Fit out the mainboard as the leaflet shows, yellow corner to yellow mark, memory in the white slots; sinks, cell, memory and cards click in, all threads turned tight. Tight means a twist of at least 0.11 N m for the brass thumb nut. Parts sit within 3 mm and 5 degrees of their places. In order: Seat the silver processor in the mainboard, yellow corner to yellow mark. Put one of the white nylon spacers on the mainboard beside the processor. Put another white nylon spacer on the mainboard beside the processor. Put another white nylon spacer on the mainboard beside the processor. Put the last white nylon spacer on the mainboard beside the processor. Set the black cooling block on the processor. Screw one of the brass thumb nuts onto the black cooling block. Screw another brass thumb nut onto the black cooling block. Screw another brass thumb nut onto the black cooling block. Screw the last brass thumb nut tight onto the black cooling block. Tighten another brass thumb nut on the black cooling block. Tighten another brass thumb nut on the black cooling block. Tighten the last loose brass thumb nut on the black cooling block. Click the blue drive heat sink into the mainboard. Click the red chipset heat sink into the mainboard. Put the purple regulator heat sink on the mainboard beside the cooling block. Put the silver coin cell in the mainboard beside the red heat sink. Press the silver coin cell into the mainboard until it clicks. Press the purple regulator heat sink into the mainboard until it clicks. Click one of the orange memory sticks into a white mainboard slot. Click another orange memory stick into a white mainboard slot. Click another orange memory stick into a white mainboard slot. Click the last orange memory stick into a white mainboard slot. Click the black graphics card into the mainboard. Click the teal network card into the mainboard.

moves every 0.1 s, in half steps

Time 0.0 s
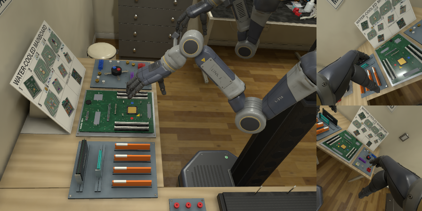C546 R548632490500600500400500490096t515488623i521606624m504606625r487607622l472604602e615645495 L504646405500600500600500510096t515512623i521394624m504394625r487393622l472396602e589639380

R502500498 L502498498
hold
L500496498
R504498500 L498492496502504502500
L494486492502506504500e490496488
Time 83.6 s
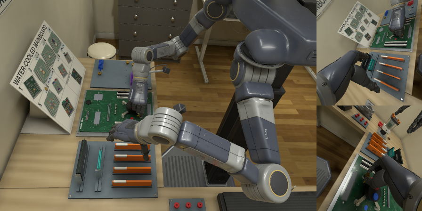C546 R500695425500600500498500400004t515534624i516560625m506545563r490543556l478541551e539668512 L496659357500600500576500435096t515512623i521394624m504394625r487393622l472396602e582638322

R502504502500508500500
R502500502500520500500
R502500502500542500500
R502500504500566500500
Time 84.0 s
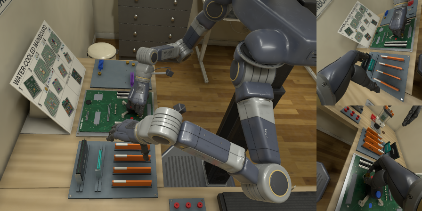C546 R501695425500600500475500403004t515534624i516560625m506545563r490543556l478541551e544670510 L496659357500600500576500435096t515512623i521394624m504394625r487393622l472396602e582638322

R502500504500576500500
R502500502500578500500
R502500502502578502500
R502500504502572502500
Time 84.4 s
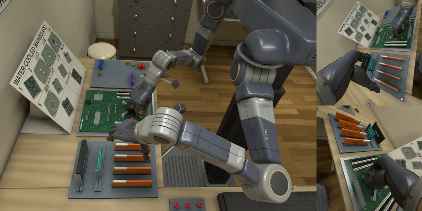C546 R501695425500600500425500433003t514534624i515561625m506545563r490543556l478541551e560675502 L496659357500600500576500435096t515512623i521394624m504394625r487393622l472396602e582638322

R500500504500544502500
R500500502500516500500
hold
hold
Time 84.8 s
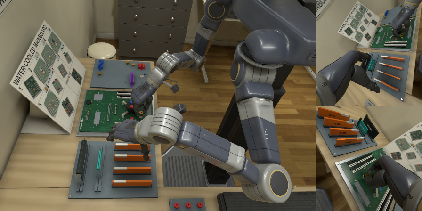C546 R501695425500600499417500444004t514534624i516561625m506545563r490543556l478541551e561676501 L496659357500600500576500435096t515512623i521394624m504394625r487393622l472396602e582638322

hold
hold
R500500502500496500500t501507498i501493498
R500500500500490500500t501500500i500500501
R500500500500474500500t500499500i500502500e490498510
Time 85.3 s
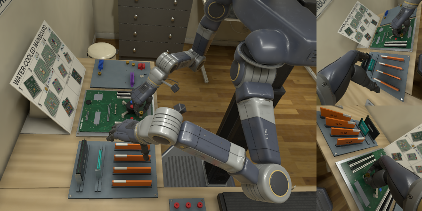C546 R501695425500600500419500441005t515533624i515561625m506545563r490543556l478541551e560676501 L496659357500600500576500435096t515512623i521394624m504394625r487393622l472396602e582638322

R506500502500460500500t500498500i500503500
R528500507500468500500t500497500i500504500
R546498509498482500500t500494500i500506500m500500502r500499502l500499501
R526498511t500494500i500503499m500499507r500497503l501497503
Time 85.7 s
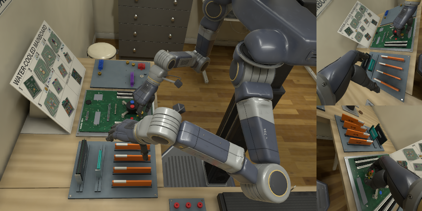C546 R505695426500600499434500425013t515529624i515570626m506545563r490543556l478541551e569676498 L495659357500600500576500435096t515512623i521394624m504394625r487393622l472396602e582638322

R489498518m500498507r500499505l501498505
R471500529i499500500m500499507r500499503l500499503
R465500539i499499500m500500505r500500502l500500502
R460502515i499493499r500500502l500500502e449496523
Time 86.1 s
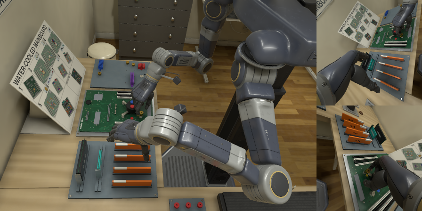C546 R501695430500600499435500424018t515525624i515574626m506543572r490541561l478539555e569676498 L496659356500600500576500435096t515512623i521394624m504394625r487393622l472396602e582638322

R457502471i500493499r500500502e391486537
R467498451i500498500r500500502l501500502
R501496462r500500502l501500502
R529498473r500500502
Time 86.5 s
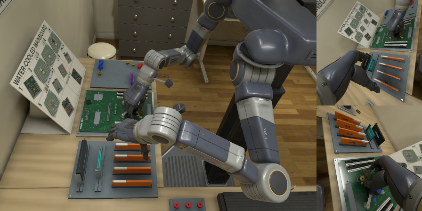C546 R495695423501600500435500424016t513525624i515569625m506543573r490541564l479539558e551674503 L495659357500600500576500435096t515512623i521394624m504394625r487393622l472396602e582638322

R537498471r500500502l500500501
R539498475t508501500l500500501
R546500503t515505501r500499501
R547500533500500500500t514511500
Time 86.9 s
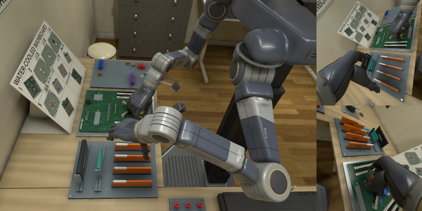C546 R502695421500600500435500424019t514522625i515569625m506543573r490541566l479539559e557675501 L496659357500600500576500435096t515512623i521394624m504394625r487393622l472396602e582638322

R535498543t503504500
R501498534t498501500
R473500529t497499500
R467500533
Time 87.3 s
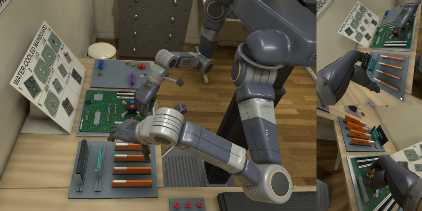C546 R505695426501600499436500423015t516526625i516569625m506543574r490540566l479539560e569677497 L496659357500600500576500435096t515512623i521394624m504394625r487393622l472396602e582638322

R463502535m500500501
R458504503i498491499
R455500461i500495500
R479496455i500499500
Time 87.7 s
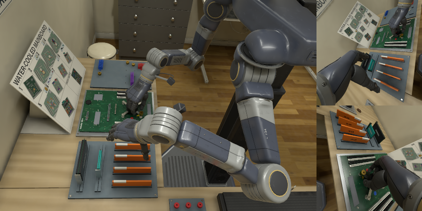C546 R495696427501600500435501424015t515525624i515568626m506543574r490540566l479539560e555675503 L496659357500600500576500435096t515512623i521394624m504394625r487393622l472396602e582638322

R515496468
R533498473
R537498467
R544500485t510503500
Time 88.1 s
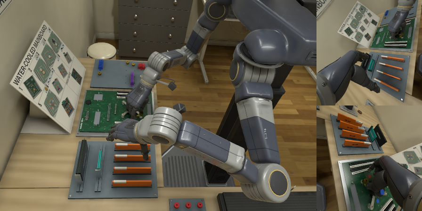C546 R499695421500600501434501424024t504517624i515568625m506543574r490540566l479539560e551674502 L496659357500600500576500435096t515512623i521394624m504394625r487393622l472396602e582638322

R551500518t515510500
R543500545t506507499
R515498542t500501500
R481498531t498499500
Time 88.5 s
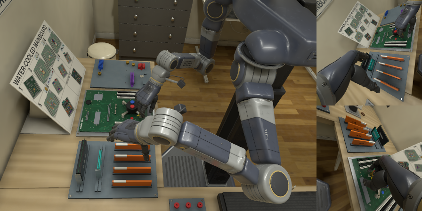C546 R506695426500600500435500424014t517526624i515568625m506543574r490540566l479539560e571677496 L496659356500600500576500435096t515512623i521394624m504394625r487393622l472396602e582638322

R469500531t498499500
R463500539
R452502515502504502500e447496522
R453502467i500492499e389486535
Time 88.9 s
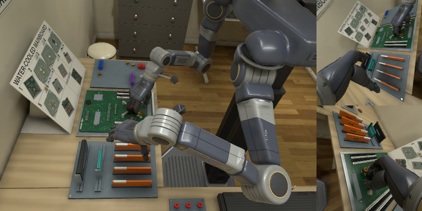C546 R499696430500600500435500424016t516525624i515570626m506543574r490540566l479539560e565676499 L496659357500600500576500435096t515512623i521394624m504394625r487393622l472396602e582638322

R473498451i500498499
R511496466
R533496471i500501500
R535498465
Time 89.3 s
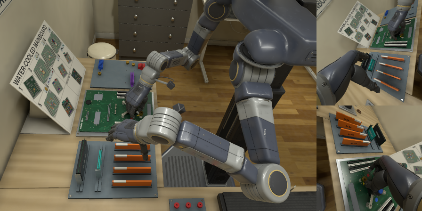C546 R497696422500600501434501425017t507523624i515568625m506543574r490540566l479539560e553675502 L495659357500600500576500435096t515512623i521394624m504394625r487393622l472396602e582638322

R541500483t509502501
R553500518t515510500
R545498547
R513496542t500502500
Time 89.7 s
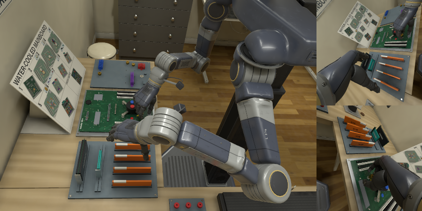C546 R506696424500600500435500424015t518526624i515568625m506543574r490540566l479539560e569677497 L496659357500600500576500435096t515512623i521394624m504394625r487393622l472396602e582638322

R479498531
R467502533t497499500
R463502537
R454504505i498492499
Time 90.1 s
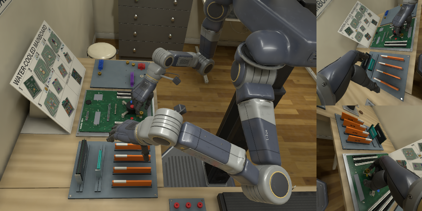C546 R501696430500600500435500424018t515525624i515573626m506543574r490540566l479539560e570677497 L496659356500600500576500435096t515512623i521394624m504394625r487393622l472396602e582638322

R453500459e381486533
R481498453i500498500
R519496465
R533498473
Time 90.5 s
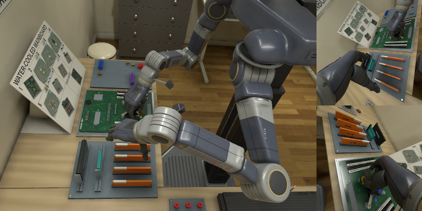C546 R496696423500600501434501425016t511525624i515568625m506543574r490540566l479539560e554675501 L495659357500600500576500435096t515512623i521394624m504394625r487393622l472396602e582638322

R537498469t505501501i500501500
R550500496t511504501
R559498536t515511500
R529498549t505505499
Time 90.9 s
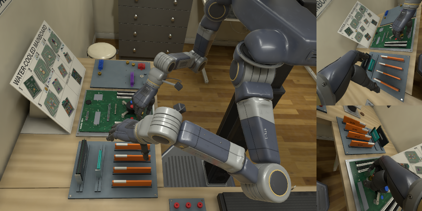C546 R505696423500600500435500424016t516525625i515569625m506543574r490540566l479539560e567677498 L496659357500600500576500435096t515512623i521394624m504394625r487393622l472396602e582638322

R489498534t500501500i500499500
R471500531t497499500
R467502541
R454502517
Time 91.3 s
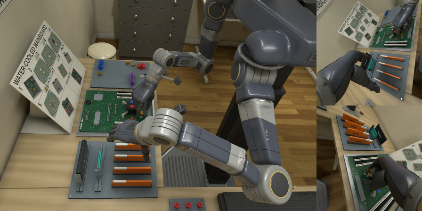C546 R502695430500600500435500424019t515526624i515575626m506543574r490540566l479539560e571677496 L496659356500600500576500435096t515512623i521394624m504394625r487393622l472396602e582638322

R449502467i499491499e389490529
R471498453i500498500
R513496464
R533498471
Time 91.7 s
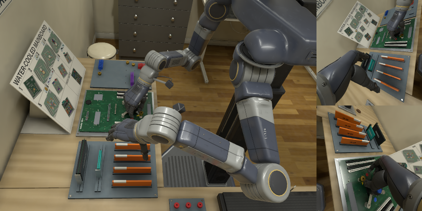C546 R496696423500600501434501424016t512525624i515568626m506543574r490540566l479539560e555675500 L495659357500600500576500435096t515512623i521394624m504394625r487393622l472396602e582638322

R535498467
R528498489t510503501
R519498525t516509501
R505498536t511511499
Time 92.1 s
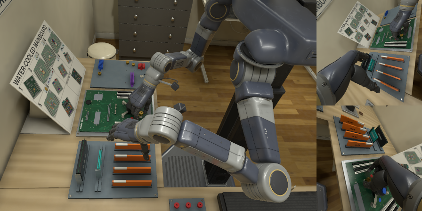C546 R501696422500600500435500424018t515523625i515568626m506543574r490540566l479539560e560676499 L496659357500600500576500435096t515512623i521394624m504394625r487393622l472396602e582638322

R501500520t503504499
R500500508t498500500
Rt496498500
hold
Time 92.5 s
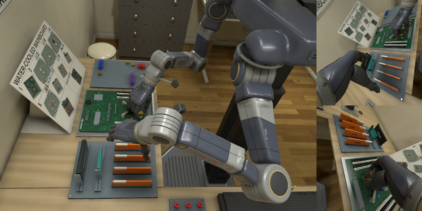C546 R500696425500600500435500424014t517526625i515568626m506543574r490540566l479539560e563676499 L496659357500600500576500435096t515512623i521394624m504394625r487393622l472396602e582638322

Rt498499500
R504500502
R522500505
R544498513
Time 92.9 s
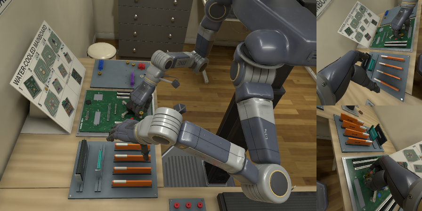C546 R502696425500600500435500424015t515525624i515568626m506543574r490540566l479539560e565677498 L496659357500600500576500435096t515512623i521394624m504394625r487393622l472396602e582638322

R528498515
R491500518
R469500529
R465500541i499499499
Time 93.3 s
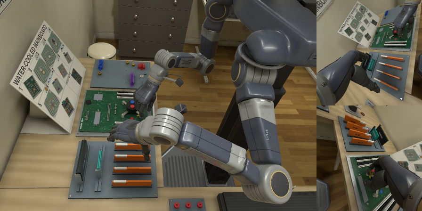C546 R504695427501600499436500423018t515525624i517574627m506543574r490540566l479539560e571677496 L496659356500600500576500435096t515512623i521394624m504394625r487393622l472396602e582638322

R453502519
R449502467i499491498
R471498451i500498500
R511496464
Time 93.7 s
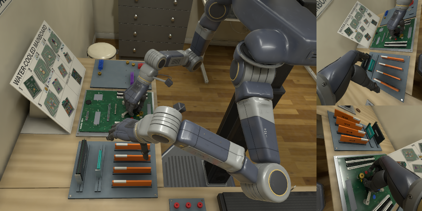C546 R494696425500600500435501424015t515525625i515568625m506543574r490540566l479539560e556675500 L495659357500600500576500435096t515512623i521394624m504394625r487393622l472396602e582638322

R533498471i500501501
R535498467
R546500491t509502500
R561500532t515509500
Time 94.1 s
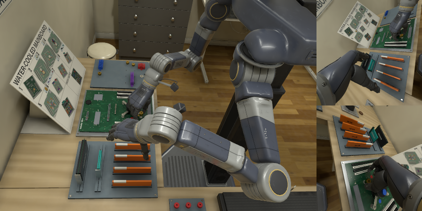C546 R501696421500600500435500424021t511520625i515569626m506543574r490540566l479539560e559676499 L496659357500600500576500435096t515512623i521394624m504394625r487393622l472396602e582638322

R536498551t507507499
R493496536t500501500
R471500531
R463502541i499499499
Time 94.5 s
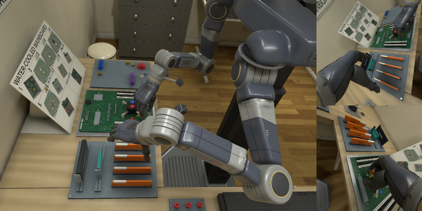C546 R504695427500600499436500423017t516526624i516573627m506543574r490540566l479539560e571677496 L496659356500600500576500435096t515512623i521394624m504394625r487393622l472396602e582638322

R455502523
R449502471t499500500i499491498
R469498451i500498500e395486527
R509496464
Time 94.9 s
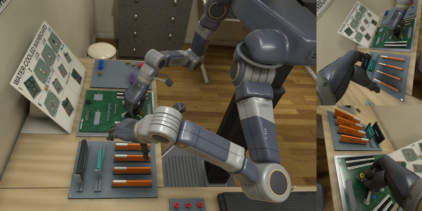C546 R495696424500600500435501424015t515526624i515568625m506543574r490540566l479539560e555675500 L495659357500600500576500435096t515512623i521394624m504394625r487393622l472396602e582638322

R531498471i500501500
R535498467
R542498489t508501500
R553500528t514507500
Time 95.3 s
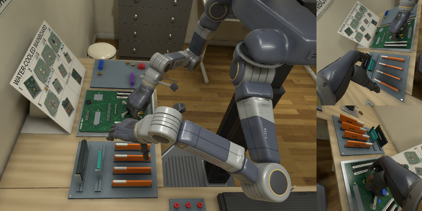C546 R501696421500600500435500424021t510520625i515569625m506543574r490540566l479539560e557676499 L496659357500600500576500435096t515512623i521394624m504394625r487393622l472396602e582638322

R532500549t508507499
R499498538t501502500
R479500529
R471500535t498499501i500497500
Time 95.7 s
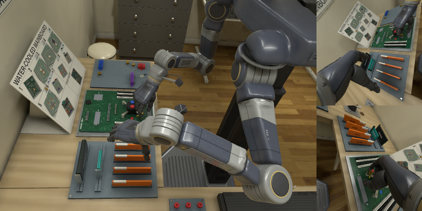C546 R504696427500600499435500424018t516526624i515574626m506543574r490540566l479539560e570677496 L496659356500600500576500435096t515512623i521394624m504394625r487393622l472396602e582638322

R464500515i500493499
R457500475t499500500i500491499
R473500457i500498500
R505498466
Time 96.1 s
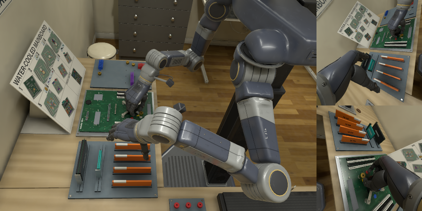C546 R495696425500600500435500424015t515525624i515567625m506543574r490540566l479539560e556675500 L496659357500600500576500435096t515512623i521394624m504394625r487393622l472396602e582638322

R525498475i500501500
R529498475t503501500
R538498495t508504500
R549498529t510508500
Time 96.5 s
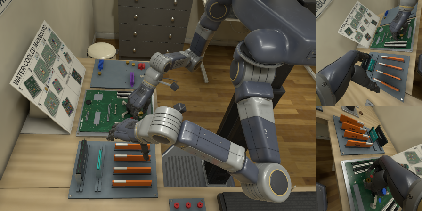C546 R501696421500600500435500424019t513522625i515568625m506543574r490540566l479539560e559676499 L496659357500600500576500435096t515512623i521394624m504394625r487393622l472396602e582638322

R531500543t504505499
R499498534t500501500
R479500529t498500500
R471502535t498499500
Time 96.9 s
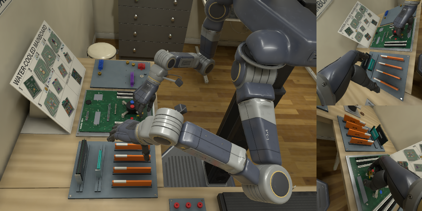C546 R504696427500600499435500424018t516526624i516574626m506543574r490540566l479539560e571677496 L496659356500600500576500435096t515512623i521394624m504394625r487393622l472396602e582638322

R462502515
R457500475i500492499
R473498459i500498500e405488527
R505498468
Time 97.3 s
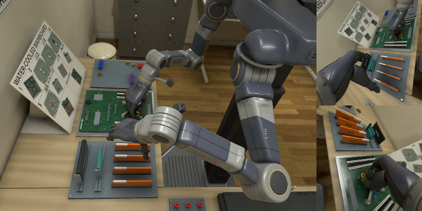C546 R495696425500600500435500424015t515525624i515568625m506543574r490540566l479539560e556675501 L496659357500600500576500435096t515512623i521394624m504394625r487393622l472396602e582638322

R525498475i500501500
R529498473
R538498493t507504500
R551498528t510509500
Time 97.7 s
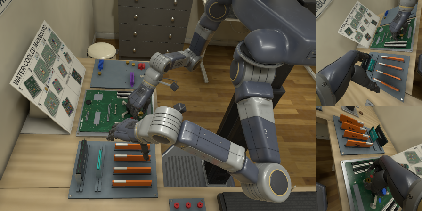C546 R501696421500600500435500424020t512521624i515568625m506543574r490540566l479539560e558676500 L496659357500600500576500435096t515512623i521394624m504394625r487393622l472396602e582638322

R531498545
R499498534t500501500
R479500529
R471502535i499498500
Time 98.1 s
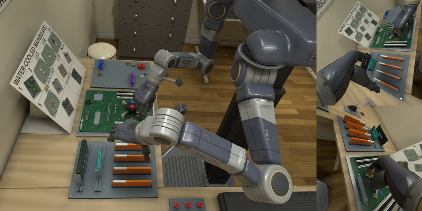C546 R504696427500600499436500423017t516526624i517572626m506543574r490540566l479539560e570677497 L496659356500600500576500435096t515512623i521394624m504394625r487393622l472396602e582638322

R458502517t499499500i498495499
R453502477i499491499
R473498459i500497500
R505498468
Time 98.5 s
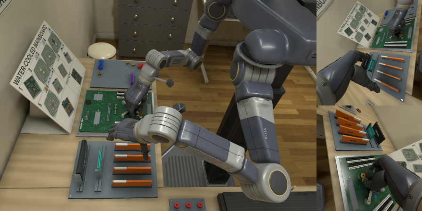C546 R495696425500600500435500424015t515525624i515568625m506543574r490540566l479539560e556675501 L495659357500600500576500435096t515512623i521394624m504394625r487393622l472396602e582638322

R525498475i500501500
R529498473
R526498491t508502501
R519498521t513507500
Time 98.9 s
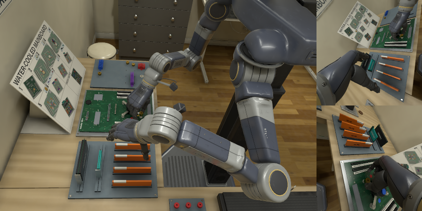C546 R500696421500600500435500424022t509519625i515568625m506543574r490540566l479539560e556675500 L496659357500600500576500435096t515512623i521394624m504394625r487393622l472396602e582638322

R507498532t510509499
Rt502503499
R500500508t498500500
hold
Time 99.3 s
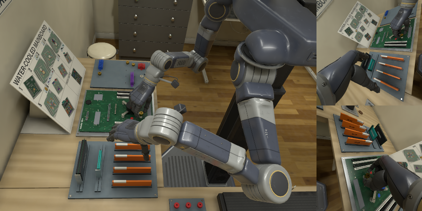C546 R500696425500600500435500424014t517527624i515568625m506543574r490540566l479539560e563676499 L496659357500600500576500435096t515512623i521394624m504394625r487393622l472396602e582638322

Rt498499500
Rt499499500
hold
R502492502
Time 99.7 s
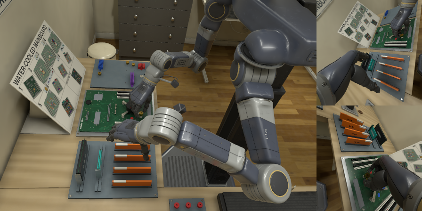C546 R500696425500600500435500424015t515526624i515568625m506543574r490540566l479539560e563676499 L496659357500600500576500435096t515512623i521394624m504394625r487393622l472396602e582638322

R502480502
R500466502
R500454504
R487458518500496500500e456490515
